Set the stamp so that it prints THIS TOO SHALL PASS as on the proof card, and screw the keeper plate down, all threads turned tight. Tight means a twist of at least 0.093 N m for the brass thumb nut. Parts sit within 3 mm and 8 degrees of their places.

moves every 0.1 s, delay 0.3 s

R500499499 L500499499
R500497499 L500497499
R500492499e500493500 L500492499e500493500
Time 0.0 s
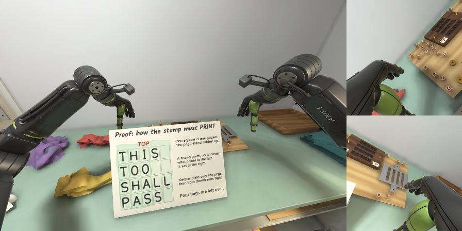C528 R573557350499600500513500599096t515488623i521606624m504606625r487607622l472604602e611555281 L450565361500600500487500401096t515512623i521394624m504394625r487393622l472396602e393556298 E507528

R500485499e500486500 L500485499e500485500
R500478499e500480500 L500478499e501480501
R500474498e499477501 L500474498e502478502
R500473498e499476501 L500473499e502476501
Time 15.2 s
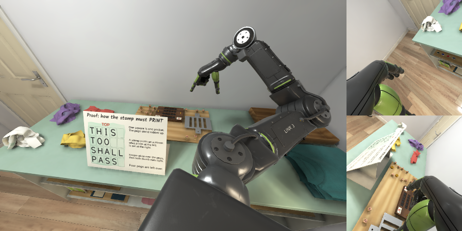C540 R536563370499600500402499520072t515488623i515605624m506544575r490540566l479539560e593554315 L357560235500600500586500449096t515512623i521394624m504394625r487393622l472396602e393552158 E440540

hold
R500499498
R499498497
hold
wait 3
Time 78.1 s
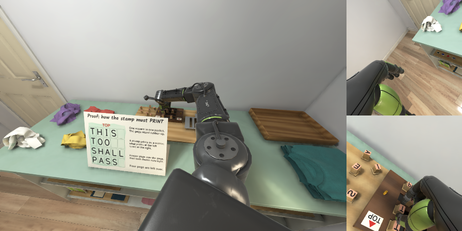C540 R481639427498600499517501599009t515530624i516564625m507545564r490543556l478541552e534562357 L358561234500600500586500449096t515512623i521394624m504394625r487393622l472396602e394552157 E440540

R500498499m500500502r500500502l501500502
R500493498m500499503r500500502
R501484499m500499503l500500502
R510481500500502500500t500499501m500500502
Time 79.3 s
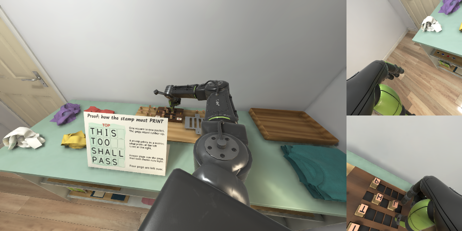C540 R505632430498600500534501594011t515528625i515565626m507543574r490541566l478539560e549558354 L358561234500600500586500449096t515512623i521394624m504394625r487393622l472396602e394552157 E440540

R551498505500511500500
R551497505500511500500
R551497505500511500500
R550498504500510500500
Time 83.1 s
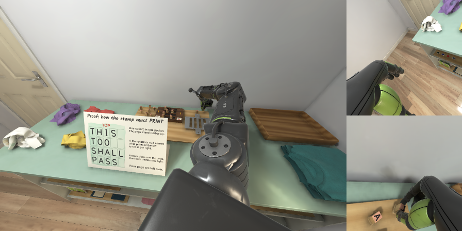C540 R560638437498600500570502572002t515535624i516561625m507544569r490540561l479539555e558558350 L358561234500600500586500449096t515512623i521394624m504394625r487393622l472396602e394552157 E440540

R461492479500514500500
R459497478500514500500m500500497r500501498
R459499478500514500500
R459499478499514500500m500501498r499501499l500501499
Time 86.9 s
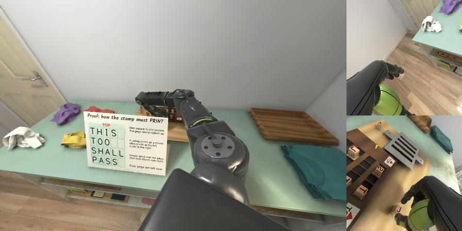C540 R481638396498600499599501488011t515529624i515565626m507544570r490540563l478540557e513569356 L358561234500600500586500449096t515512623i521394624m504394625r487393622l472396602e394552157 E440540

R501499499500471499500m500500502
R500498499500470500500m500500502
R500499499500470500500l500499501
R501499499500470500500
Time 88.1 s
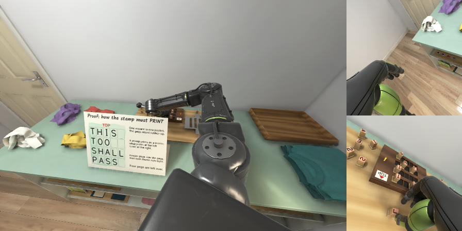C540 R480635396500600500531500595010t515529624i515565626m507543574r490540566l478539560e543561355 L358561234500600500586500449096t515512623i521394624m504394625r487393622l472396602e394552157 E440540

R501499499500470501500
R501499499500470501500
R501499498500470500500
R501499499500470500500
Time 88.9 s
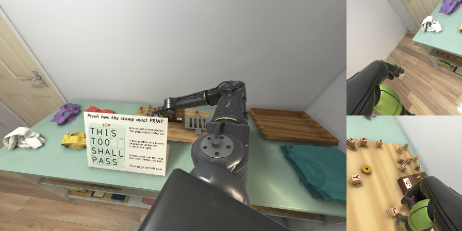C540 R481636396500600500447500585010t515529624i515565626m507543574r490540566l478539560e559557350 L358561234500600500586500449096t515512623i521394624m504394625r487393622l472396602e394552158 E440540

R500498499500475500500
R500498499500476500500
R500499498499476500500
R501499498499478501500
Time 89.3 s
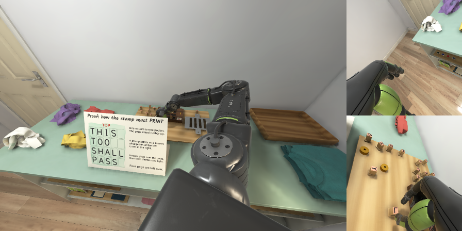C540 R481635396499600500415499553010t515529624i515565626m507543574r490540566l478539560e561556349 L358561234500600500586500449096t515512623i521394624m504394625r487393622l472396602e394552158 E440540

R500499498500482501500
R500499498500487500500
R500499498500491500500
hold
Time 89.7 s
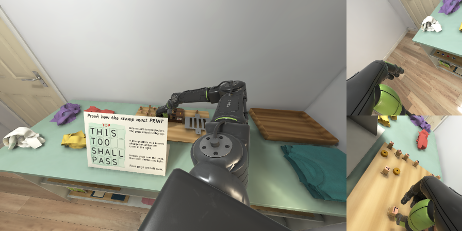C540 R481636396499600499404499527010t515529624i515565626m507543574r490540566l478539560e559557350 L358561234500600500586500449096t515512623i521394624m504394625r487393622l472396602e394552158 E440540

hold
R500503499t500498500i500502500
R500507499500499500500
R500510498
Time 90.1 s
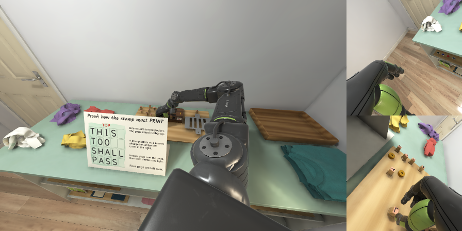C540 R481636396499600499401499516010t515529624i515565626m507543574r490540566l478539560e557557351 L358561234500600500586500449096t515512623i521394624m504394625r487393622l472396602e394552157 E440540

R501511498
R501510499
R500507499
hold
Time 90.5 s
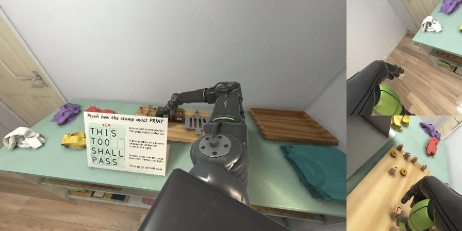C540 R480640396499600499401499515013t515527624i515567626m507543574r490540566l478539560e556558351 L358561234500600500586500449096t515512623i521394624m504394625r487393622l472396602e394552158 E440540

R501500498500500500500
hold
hold
R500498499t500506500i500494500
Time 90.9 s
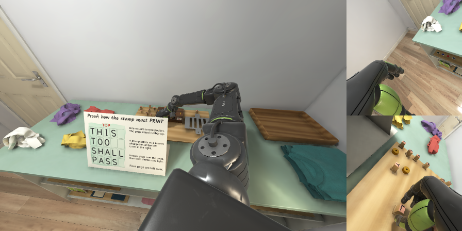C540 R480643396499600499401499515013t515527624i515567626m507543574r490540566l478539560e554559352 L358561234500600500586500449096t515512623i521394624m504394625r487393622l472396602e394552157 E440540

hold
Ri500494500
Rt500505500i500494500
Rt500502500
Rt500504498i501495498m500500499
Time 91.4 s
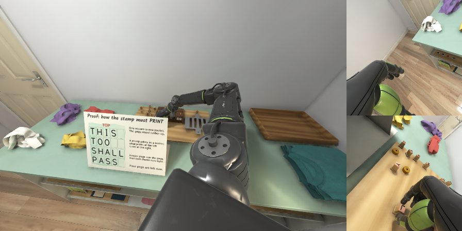C540 R480643396499600499401499515007t515531625i515563626m507543574r490540566l478539560e554559352 L358561234500600500586500449096t515512623i521394624m504394625r487393622l472396602e394552158 E440540

Rt501509497i502491496m500500497r500500497l501501498
Rt501513496i502489496
R500497499m500500497r500500497l501500497
R500489499m500500497r500500497l501500497
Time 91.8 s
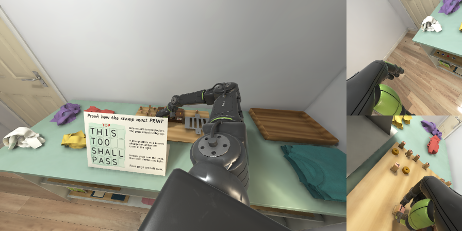C540 R480643396499600499401499515004t515532624i516559626m507543574r490540566l479539560e554559352 L358561234500600500586500449096t515512623i521394624m504394625r487393622l472396602e394552158 E440540

R501480500500501500500t501511497m500500497
R504474503500506500500m500500497r500500497l500500498
R506473508500511500500m500500497r500500497l500500498
R509477513500517500500
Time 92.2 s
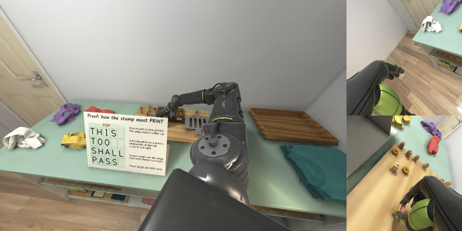C540 R480641396499600499401499515003t515533624i516559626m507543571r490540563l479539556e555559351 L358561234500600500586500449096t515512623i521394624m504394625r487393622l472396602e394552157 E440540

R511482518500523500500t502511497m500500497r500501497l500501498
R513489519500526500500
R513493519500526500500m500500497l500501498
R514496520500526500500
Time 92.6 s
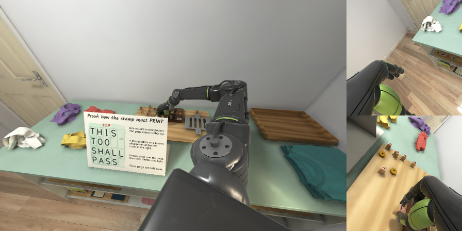C540 R483630401498600499406499535003t515533624i516559626m507544567r490540559l479540553e561555349 L358561234500600500586500449096t515512623i521394624m504394625r487393622l472396602e394552158 E440540

R514498520500527500500m500501498r500501499l500501499
R513498520501527500500
R513498520501527499500
R513498520500526500500r499501499
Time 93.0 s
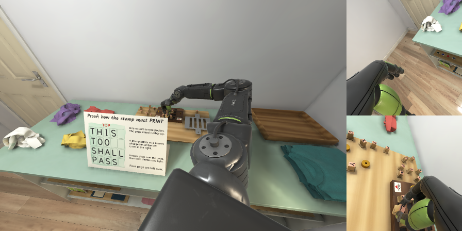C540 R489628409498600498424500565003t515533624i516559626m507544564r490541557l478541552e562555348 L358561234500600500586500449096t515512623i521394624m504394625r487393622l472396602e394552158 E440540

R513498520500526500500
R513498519501527500500
R513498519501527500500
R513500518500525500500
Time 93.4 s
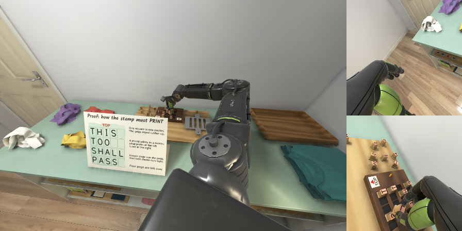C540 R495628420498600498461501592004t515533624i516559626m507545563r490542556l478541551e559556350 L358561234500600500586500449096t515512623i521394624m504394625r487393622l472396602e394552158 E440540

R512502517500523500500
R509507513501518500500
R506512508501513499500
R504513503
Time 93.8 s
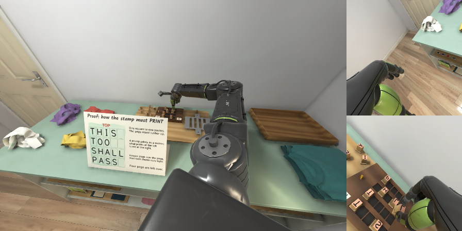C540 R500628428497600499495501600004t515533624i516559626m507545563r490542556l478541551e555558351 L358561234500600500586500449096t515512623i521394624m504394625r487393622l472396602e394552157 E440540

R502511500500502500500
R500505499
R500500498
hold
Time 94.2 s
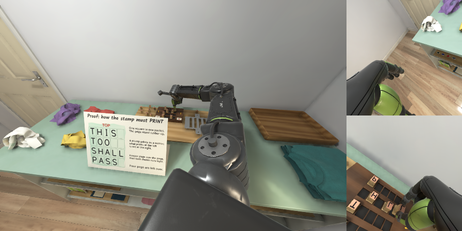C540 R503633432498600499515501599004t515533624i516559626m507545563r490542556l478541551e550561353 L358561234500600500586500449096t515512623i521394624m504394625r487393622l472396602e394552157 E440540

hold
R501499499
R501500500
R501501500500501500500
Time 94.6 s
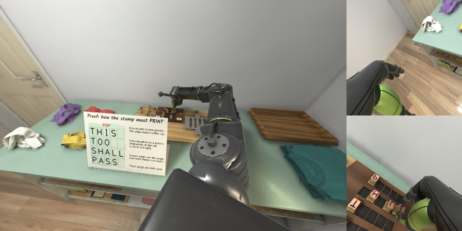C540 R503635432497600499515501599004t515533624i516559626m507545563r490542556l478541551e549561353 L358561234500600500586500449096t515512623i521394624m504394625r487393622l472396602e394552157 E440540

R501503500
R501503499
R500503498
R500503498
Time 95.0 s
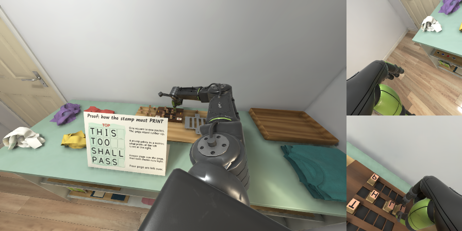C540 R504636433497600499516501599004t515533624i516559626m507545563r490542556l478541551e549562354 L358561234500600500586500449096t515512623i521394624m504394625r487393622l472396602e394552157 E440540

R500503499
R500502499
hold
hold
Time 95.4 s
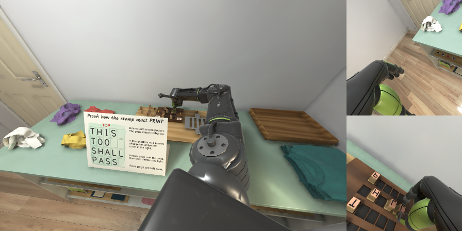C540 R504638433498600499516501599004t515533624i516559626m507545563r490542556l478541551e548562354 L358561234500600500586500449096t515512623i521394624m504394625r487393622l472396602e394552157 E440540

Rt501508497i501492497
Rt500503499i500497499
Rt500499500i500501500
Rt500497500i500503500
Rt500496500i500505500
hold
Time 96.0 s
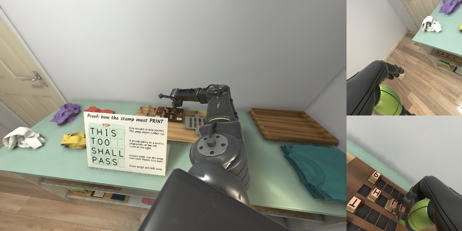C540 R503639433497600499516501599005t515532624i516560625m507545563r490542556l478541551e548563354 L358561234500600500586500449096t515512623i521394624m504394625r487393622l472396602e394552157 E440540

Rm500499503r500499502l500499501
Rm500500504r500499504l500499503
Rm500499505r501497505
Rm500498505r500499506l501499505
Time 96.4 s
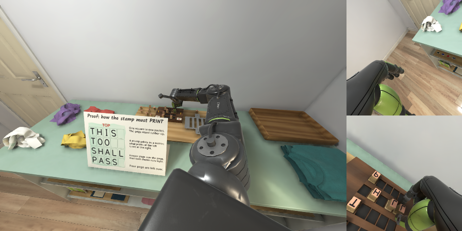C540 R503639433498600499516501599011t515529624i516565626m507545563r490542556l478541551e548563354 L358561234500600500586500449096t515512623i521394624m504394625r487393622l472396602e394552157 E440540

Rm499500507
Rr500501503l500500503
R500497499i499500500r500500502l500500502
R500491499m500500502r500500502
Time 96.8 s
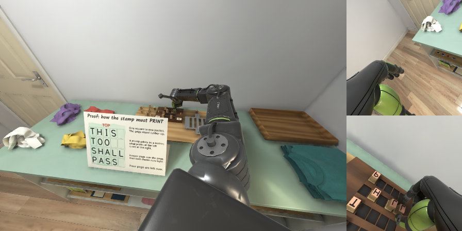C540 R503639433497600499516501599010t515528624i516565626m507542570r490540563l478540556e548563354 L358561234500600500586500449096t515512623i521394624m504394625r487393622l472396602e394552157 E440540

R502484499
R511482500500497500500r500500501l501500501
R522484501500493500500
R533490502500490500500
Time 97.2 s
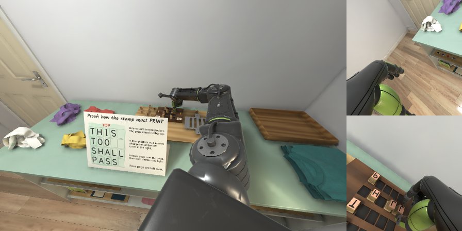C540 R504637433498600499516501599011t515528624i515565626m506543574r490540565l478540558e548562354 L358561234500600500586500449096t515512623i521394624m504394625r487393622l472396602e394552157 E440540

R540496502500488500500l500499501
R542499502500487500500
R542499502500487500500
R541498502500488500500
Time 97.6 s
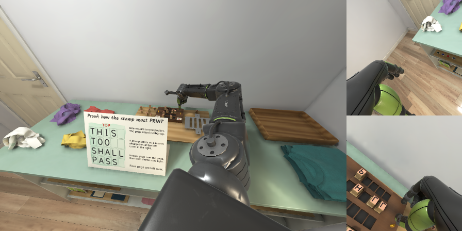C540 R517632434498600499502501600011t515528624i515566626m506543574r490540566l479539559e558557350 L358561234500600500586500449096t515512623i521394624m504394625r487393622l472396602e394552157 E440540

R541498503501488500500
R540498503501488500500
R537498502500488500500e506504497 Le499500501
R528502501500490500500
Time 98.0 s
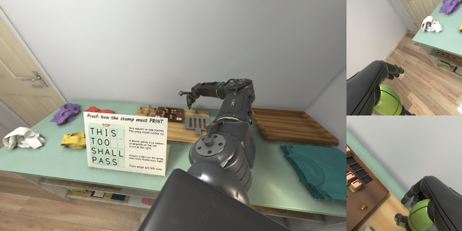C540 R532632435498600499486500599011t515528624i515566626m506543574r490540566l479539560e563554347 L358561234500600500586500449096t515512623i521394624m504394625r487393622l472396602e393552157 E440540

R519507500500493500500
R510508500
R502508499
R499505498
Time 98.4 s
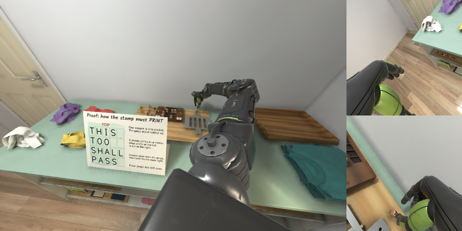C540 R548633437498600500470500595011t515528624i515566626m506543574r490540566l479539560e565554346 L357560234500600500586500449096t515512623i521394624m504394625r487393622l472396602e393551158 E440540

R500501499501500500500
hold
hold
R500502498499501501500t500499500i500501500
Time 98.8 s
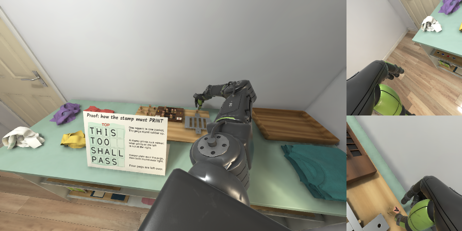C540 R549636437498600500469499595011t515528624i515566626m506543574r490540566l479539560e564555347 L357560234500600500586500449096t515512623i521394624m504394625r487393622l472396602e394552157 E440540

R500506499
R499509499
R499509499500501500500
R500508499
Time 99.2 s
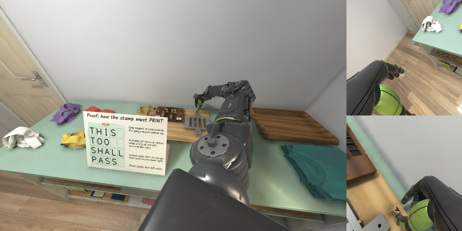C540 R549637437497600499470500595012t515528624i515566626m506543574r490540566l479539560e563556347 L357560234500600500586500449096t515512623i521394624m504394625r487393622l472396602e393551158 E440540

R500506499
hold
hold
R500498498
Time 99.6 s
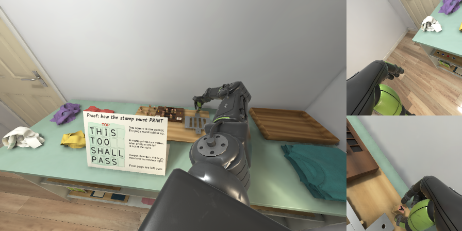C540 R548642437497600499471500596012t515527624i515566626m506543574r490540566l479539560e560558349 L358560234500600500586500449096t515512623i521394624m504394625r487393622l472396602e393552157 E440540

hold
Rt500505500i500494500
hold
Ri501493500
Rt500504500i501493500
Rt500504500i501494500
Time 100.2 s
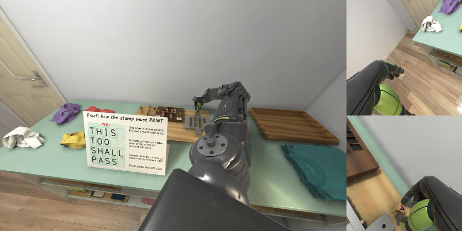C540 R548642438497600499471500596007t515531624i515562626m506543574r490540566l479539560e560558349 L357560234500600500586500449096t515512623i521394624m504394625r487393622l472396602e393552157 E440540

Rt500501500i500497499
Rt501505498i501494497m500500499r500500499l500501499
Rt501509497i502490496m500500497r500500497l501500497
R500497498t501512496i502489496l501500497
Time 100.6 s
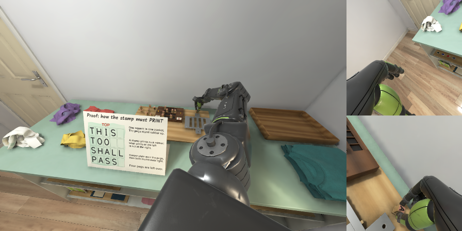C540 R548642438497600499471500596003t515532625i516558627m506543574r490540566l479539560e560558349 L357560234500600500586500449096t515512623i521394624m504394625r487393622l472396602e393551157 E440540

R500490498m500500497r500500497l501501497
R500481498m500500497r500500497l501501497
R497475495500504500500m500500497
R493473491500508500500m500500497r500500497l500500498
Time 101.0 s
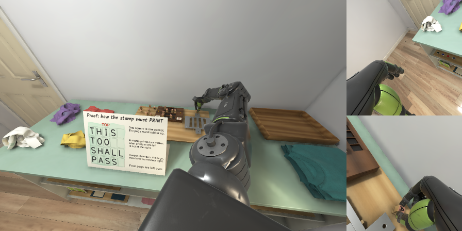C540 R548641437497600499471500596002t515533624i516557625m506544571r490540563l479539557e561557348 L358560234500600500586500449096t515512623i521394624m504394625r487393622l472396602e393551157 E440540

R490478488500512500500
R486484486500514500500m500500497r500501497l500500498
R484488485500515500500
R482491483500518500500m500500497r500501498l500501498e502486497
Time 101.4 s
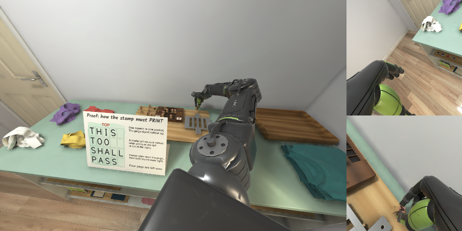C540 R545631434497600499481500598002t515533624i516557625m506544568r490540560l479540554e568551344 L357560234500600500586500449096t515512623i521394624m504394625r487393622l472396602e393552158 E440540

R480494482501520500500
R479497480501521500500t502511497m500501497r500501499
R478498479500522500500
R477498478500523500500
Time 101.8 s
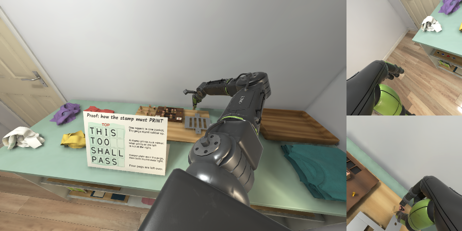C540 R538627428498600499503501600002t515533624i516557625m506544565r490541557l479541552e570546343 L357560234500600500586500449096t515512623i521394624m504394625r487393622l472396602e393552158 E440540

R476498479500524500500r499501499l500501499
R477498479500524500500
R476499478500523500500
R476499478500522500500
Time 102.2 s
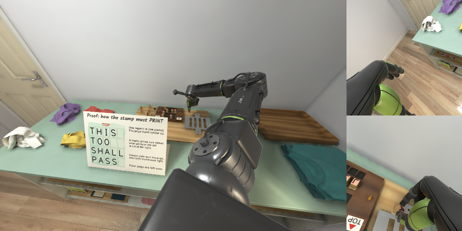C540 R528627419498600500536501593003t515533624i516557625m506545563r490542557l478541552e568547344 L358560234500600500586500449096t515512623i521394624m504394625r487393622l472396602e393552158 E440540

R477500477499523500500
R477500477499523500500
R476501477499523500500
R477504478499522500500
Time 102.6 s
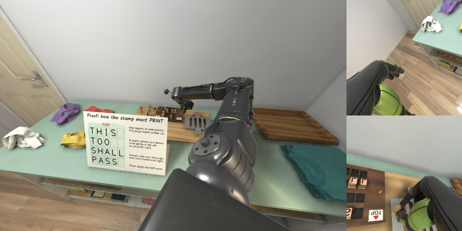C540 R518627410498600501566501575003t515533624i516557625m506545563r490542556l478542551e563553348 L358560234500600500586500449096t515512623i521394624m504394625r487393622l472396602e394552158 E440540

R478508478500522501500
R480513480500520501500
R482517482499518500500
R487520487499513500500
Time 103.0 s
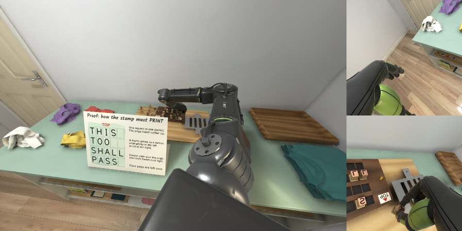C540 R507629400498600501590502544003t515533624i516557625m506545563r490542556l478542551e550563353 L358560234500600500586500449096t515512623i521394624m504394625r487393622l472396602e394552158 E440540

R492521492500507500500
R498518495500503500500
R500514498
R500507499
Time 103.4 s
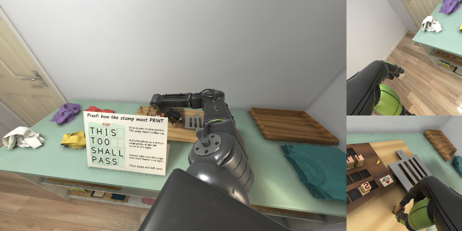C540 R501637395498600500596502526003t515533624i516557625m506545563r490542556l478542551e543568354 L358560234500600500586500449096t515512623i521394624m504394625r487393622l472396602e394552158 E440540

hold
hold
Rt501509497i501491497r500501500
Rt500504499i500496499
